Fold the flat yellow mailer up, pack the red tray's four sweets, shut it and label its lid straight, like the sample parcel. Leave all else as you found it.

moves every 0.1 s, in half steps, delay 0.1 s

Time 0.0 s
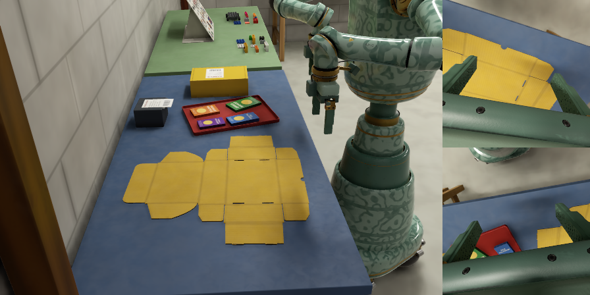C530 R576644616500600500507500400110e552588685 L560638524500600501506501400110e628583496

hold
B500501500
B499504499
B498509499
L502500498 B498514498
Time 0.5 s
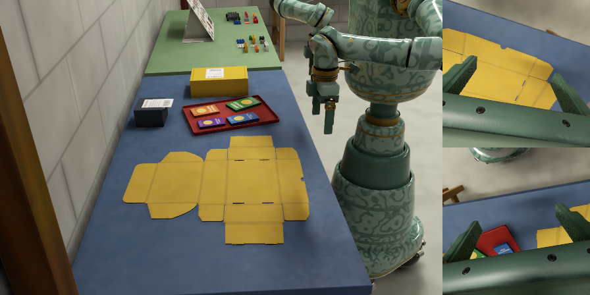C530 R576644615500600500507500400110e553588684 L560638523500600500506500400110e628583495

L502500498 B498518497
B497522496
B496526496
B495530496
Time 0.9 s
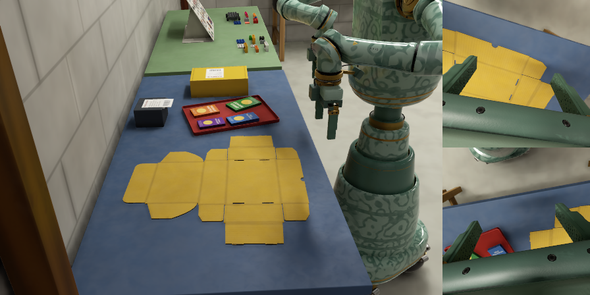C530 R577644607500600500506500400110e555588678 L561638515500600500505500400110e628583488

B495533495
B494535494
B494538494
R502498502 B494541494
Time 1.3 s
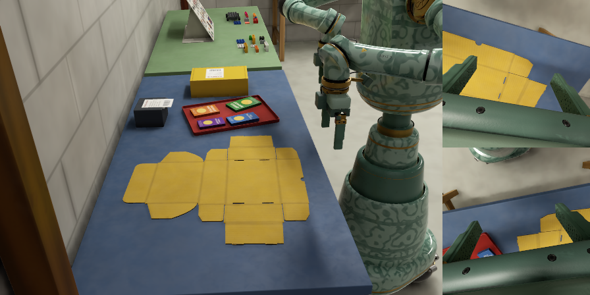C530 R580644593500600500504500400110e559588665 L563638502500600501504501400110e629583474

B494543494
B493545493
R500500500 B493546493
B493546493
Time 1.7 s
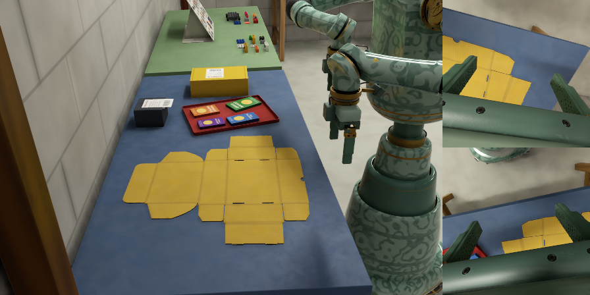C530 R584644575500600500502500400110e563588648 L564638484500600501502501400110e630583455

B493547493
B493547493
B493546493
B493545493
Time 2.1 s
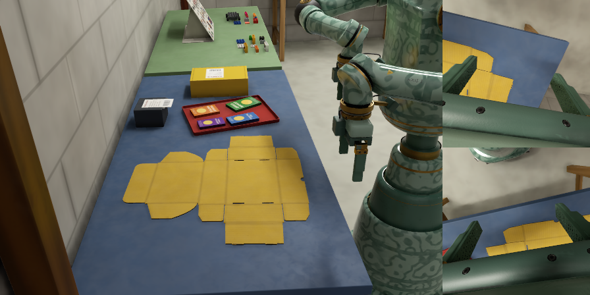C530 R587644556500600500500500400110e568588629 L565638466500600501500501400110e631583435

B493544493
B494542494
B494539494
B494536494
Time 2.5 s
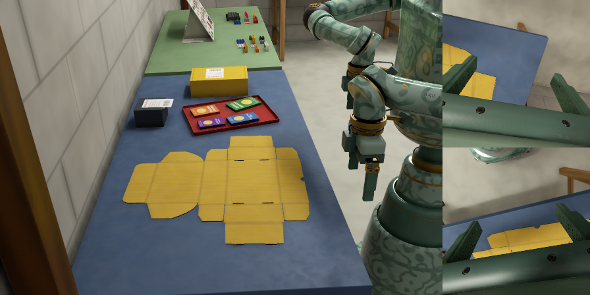C530 R590644539500600500498500400110e572588612 L566638448500600501498501400110e631583417

B495533495
B496530496
B496527496
B496524496
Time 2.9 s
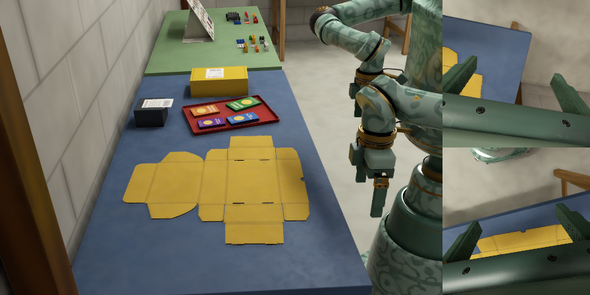C530 R591644525500600500497500400110e575588598 L566638436500600501496501400110e630583402

B497519497
B498515498
B498510499
B499506499
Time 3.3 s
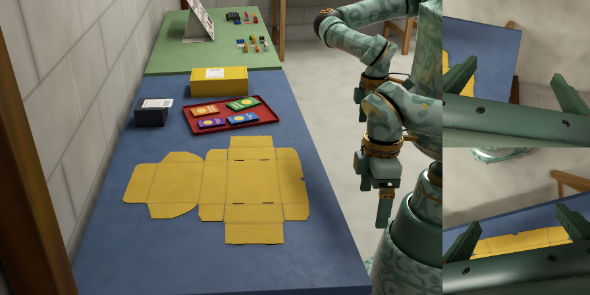C530 R592644518500600500496500400110e576588590 L567638428500600501495501400110e630583394

hold
hold
hold
hold
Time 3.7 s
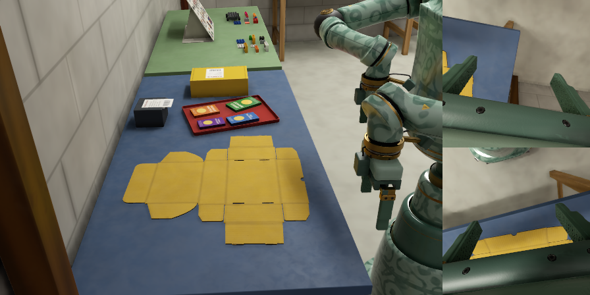C530 R592644517500600500496500400110e577588588 L567638428500600501495501400110e630583392

hold
hold
R502500500500502498500
R506500499497504497500
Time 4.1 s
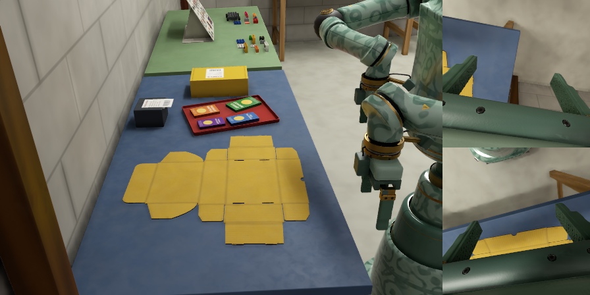C530 R592644517500600500496500400110e577588589 L567638428500600501495501400110e630583392

R509500496494508493500e499500506
R515500493493512487500e500498508
R518500490492516483500e502504510
R522500487489520480500e503506514
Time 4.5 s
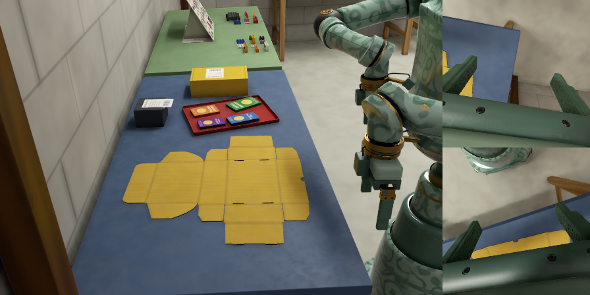C530 R595644516508600496488497401110e577589590 L567638428500600501495501400110e630583392

R525498484489526476500e502506518
R529492481485530470500e503506522
R532488477484534465500e505510523
R533480472485540460500e506512525
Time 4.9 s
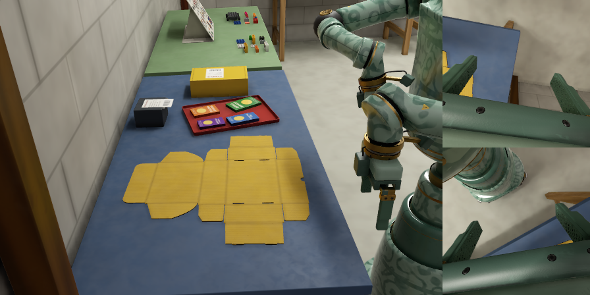C530 R600643512525595483467492406110e577590593 L567638428500600501495501400110e630583392

R530472467484546454500e506512525
R524464462485554448500e506512529
R517454457485558442500e509512531
R507442456486564435500e512514534
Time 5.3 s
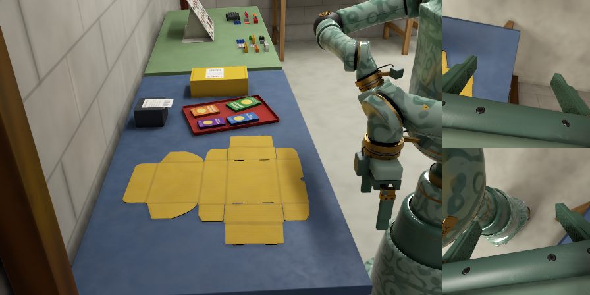C530 R606637504547579460433502426110e578592599 L567638428500600501495501400110e630583392

R490432453487568429500e512514536
R472426455487572423500e514514536
R448422458490576414500e516516537
R421422468490578408500e517516539
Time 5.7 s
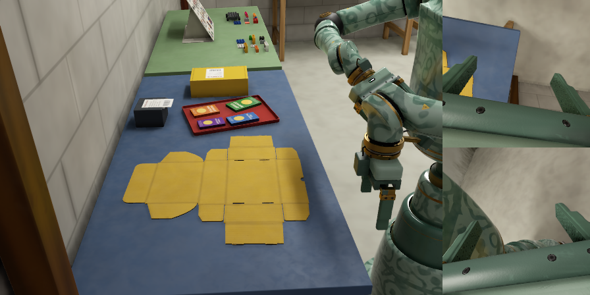C530 R603622494551546427415541466110e581595606 L567638428500600501495501400110e630583392

R395428480489580402500e519516541
R372440495488582396500e521516540
R352456516487582392500e523514540
R336478538484582389500e523514540
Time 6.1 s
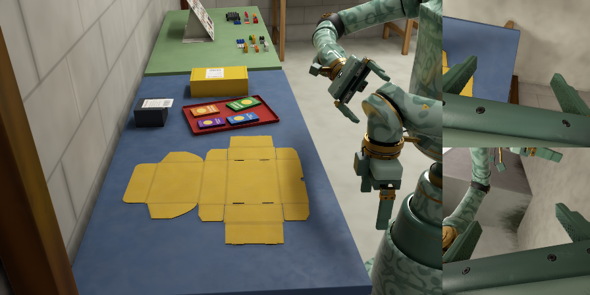C530 R578607491519511402461592503110e584597614 L567638428500600501495501400110e630583392

R330502564482584387500
R331530590480584388500
R340552612476586391500
R362562620479582404500e519498531
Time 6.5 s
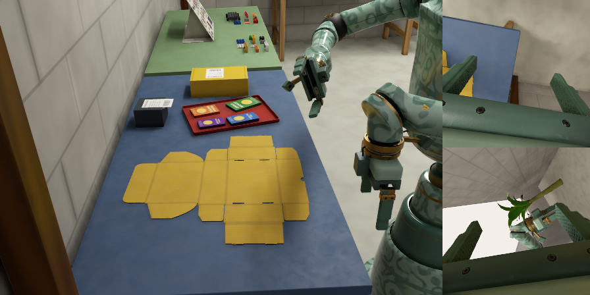C530 R541610506462506408544589488110e590600623 L567638428500600501495501400110e630583392

R390556616487576423500e505480523
R414546611497568437500e498472519
R435546608502562442500
R458546607505558446500
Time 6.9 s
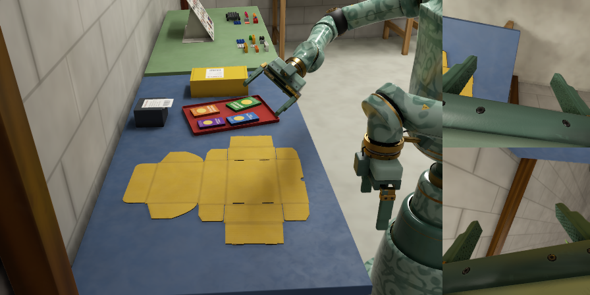C530 R518622531429533438568552448110e592597629 L567638428500600501495501400110e630583392

R478546607507556447500
R496544603507552447500
R511538598505550448500
R524530591501550449500
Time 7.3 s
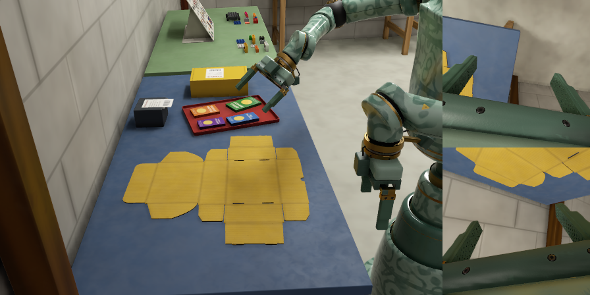C530 R514632554430564470558528423110e591591632 L567638428500600501495501400110e630583392

R534522581497548449500
R542514571498546451500
R546506562497544456500e502484508
R548502553497540458500e504490507
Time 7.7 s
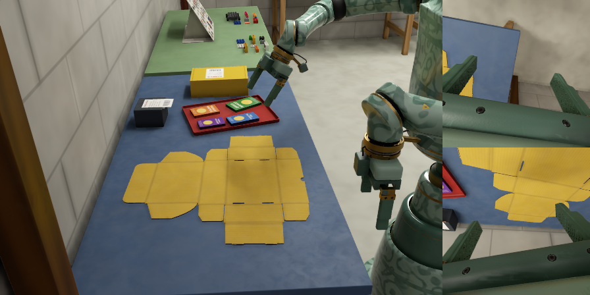C530 R522637572451587490533509406110e592585635 L567638428500600501495501400110e630583392

R549498545498532462500e504488507
R547492539499528466500e504488507
R544488531500524469500e501490504
R540486526500520471500e501490504
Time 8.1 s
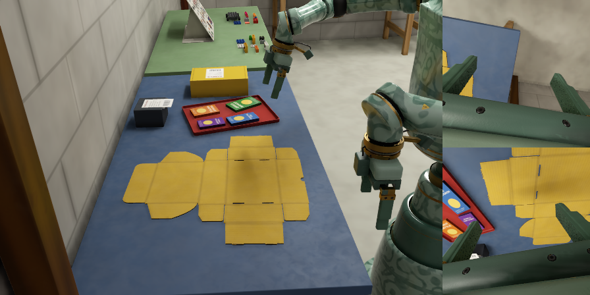C530 R532636581475597498511500401110e593583637 L567638428500600501495501400110e630583392

R537486521501516475500e501490504
R532486518500512480500e501492504
R526486515501510484500e501492504
R521486512501508485500e500494502
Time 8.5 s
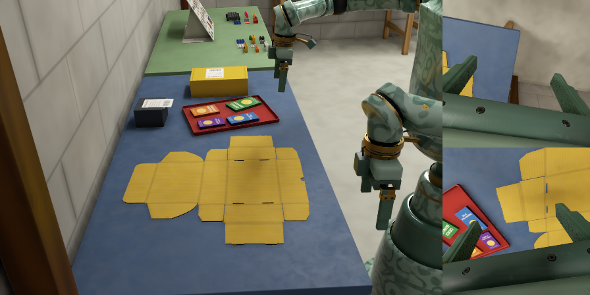C530 R540634586492600500499499400110e594581639 L567638428500600501495501400110e630583392

R516490509499506488500e500496500
R511494506500504492500e500498500
R509496502
hold
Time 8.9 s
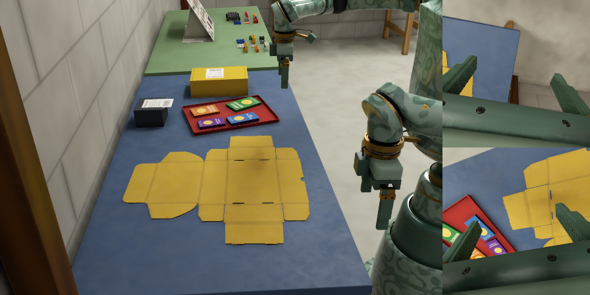C530 R543632587500600500495500400110e594580639 L567638428500600501495501400110e630583392

hold
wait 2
Le496484499
Le495472497
Le497472497
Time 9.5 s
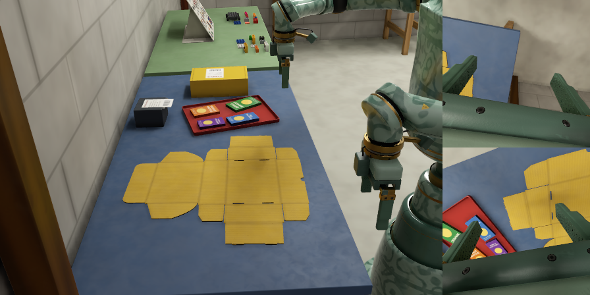C530 R543632587500600500495500400110e594580639 L567638428500600500495500400110e630582392

hold
Le498482498
hold
Le500484498
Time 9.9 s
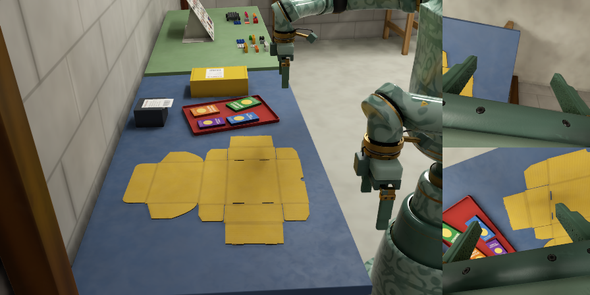C530 R543632587500600500495500400110e594580639 L567638428500600501495501400110e629577391

hold
Le498484498
hold
Le498488498
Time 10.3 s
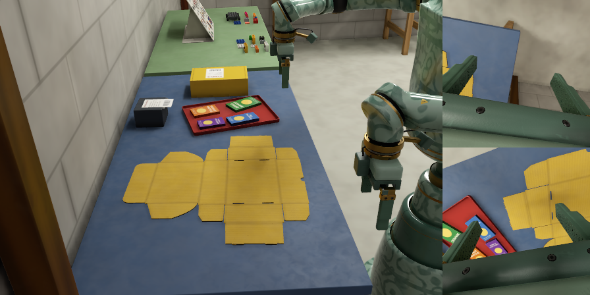C530 R543632587500600500495500400110e594580639 L567638428500600501495501400110e629574391

hold
Le498488498
hold
hold
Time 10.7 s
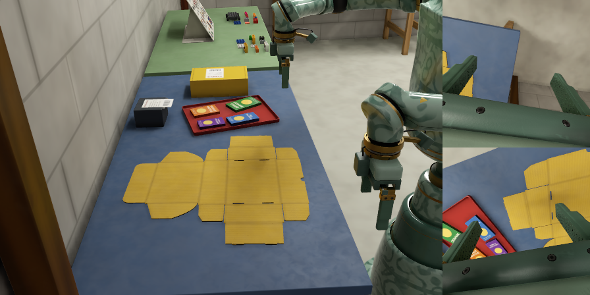C530 R543632587500600500495500400110e594580639 L567638428500600501495501400110e628572391

hold
hold
R500498500500500500486 L467496526500500500486
R500498500500500500473 L433492551500500500473
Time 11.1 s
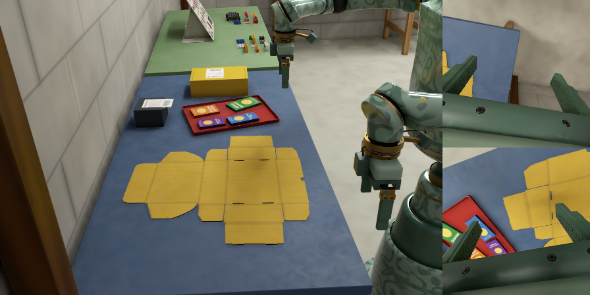C530 R543631587500600500495500400109e594580639 L566638428500600500495500400110e628571391

L419492562
R500502502500500498484 L423492562500500500484
L434492563
R502498500500500500480 L441490568500500502480
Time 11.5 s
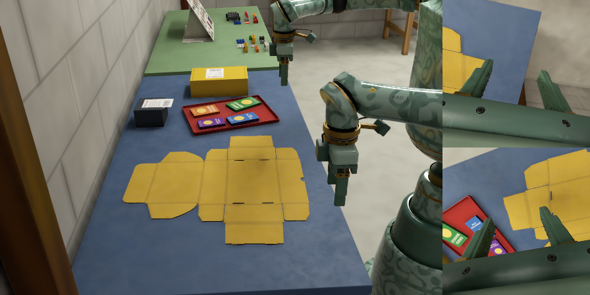C530 R543632587501600500495500400067e594580639 L549637442501600501495501400067e610574398

L451488576
R500498500500502500477 L462488580500500502477
L477488585
R502498500498500500476 L487486593500500500477
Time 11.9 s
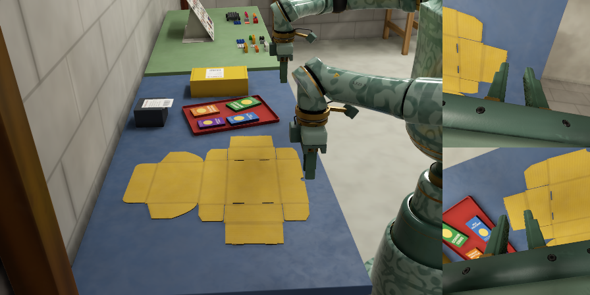C530 R543631587500600500494500400024e594580639 L539634458500600501495501400023e595575409

L492486596
L495488591
L498492556
L502496518
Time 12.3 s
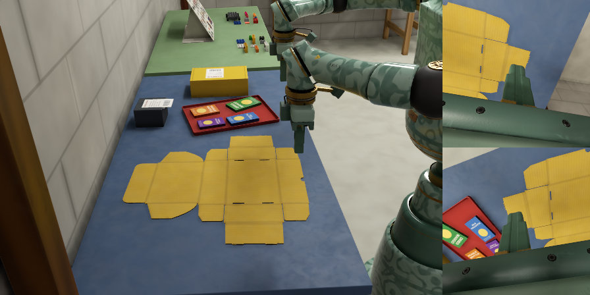C530 R543631588500600499494499400000e594580639 L537632478500600500495500400000e584573421

hold
hold
hold
R500500502
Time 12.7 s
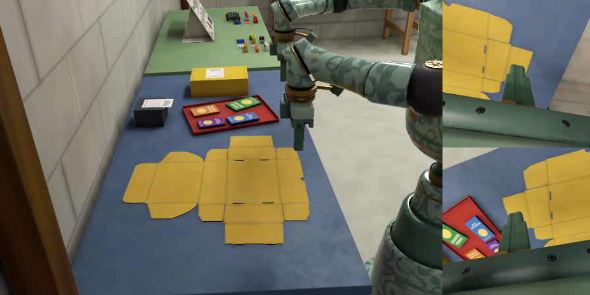C530 R543631587500600499494499400000e594580639 L537631479500600500495500400000e583573422

hold
R502498502
hold
hold
hold
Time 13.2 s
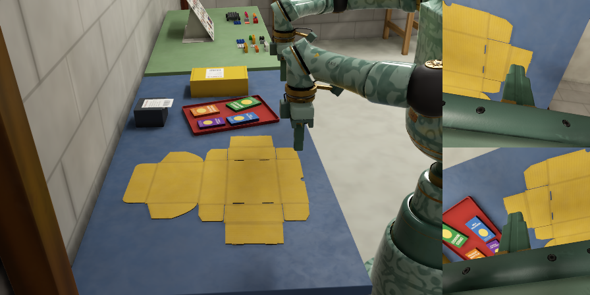C530 R543631588500600499494499400000e595580639 L537631479500600500495501400000e583573422

R500502500 L500502500
R500512500e496504501 L500510500e498502500
R500522500e495510503 L500522500e496514499
R500532500e493522506 L500532500e495528497
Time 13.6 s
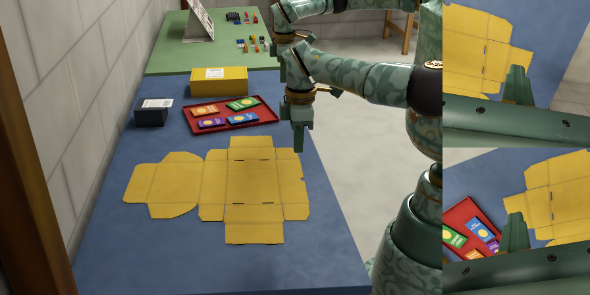C530 R543634588500600500494500400000e594580639 L537633479500600500495500400000e583573422

R500540500e493530506 L500540500e493538495
R502550500e493538506 L500550500e491544496
R500552500e493540504 L500552500e491546496
R500546500500500498500e491538504 L500546500e493544495
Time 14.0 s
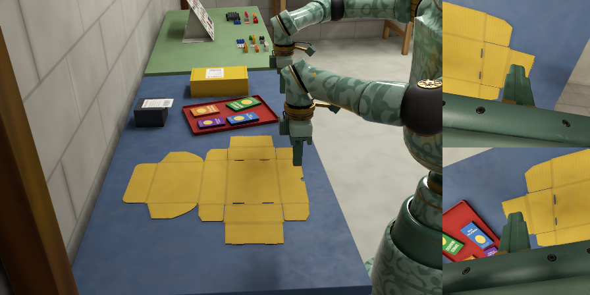C530 R543644588500600500494500400000e593587641 L537644479500600500495500400000e581581422

R500540500e491536504 L502540500e491540496
R502540500e493538506 L502540500e491540496
R502538500e493536506 L500538500e491538496
R500538500e493536506 L500538500e491540496
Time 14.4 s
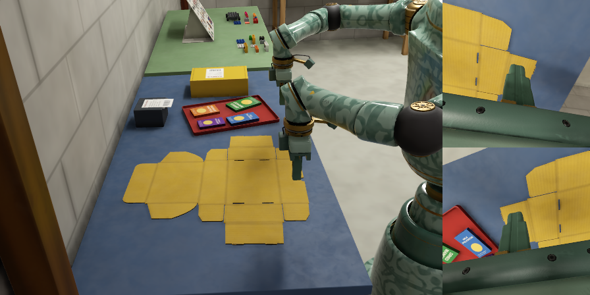C530 R543653588501600500494500400000e591595642 L537653479500600500495500400000e580591420

R500536500e493536506 L502536500e491538496
R502536500e491534506 L502536500e491536496
R502538500e491536506 L502538500e489538496
R502538500e491538506 L500540500e489540496
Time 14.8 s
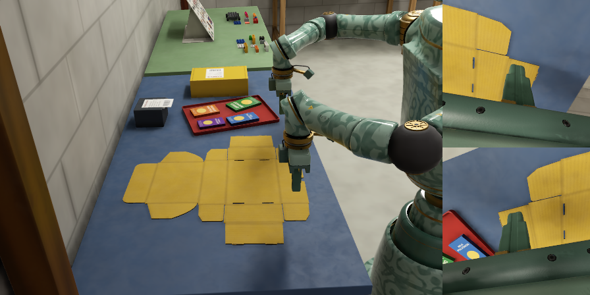C530 R543662588501600500494500400000e590603643 L537662479500600500495500400000e578599419

R500540500e491538506 L500540500e489542496
R500538500e491536506 L500536500e489540496
R502536500e491534506 L502534500e489538496
R502534500e491534508 L502536500e489536494
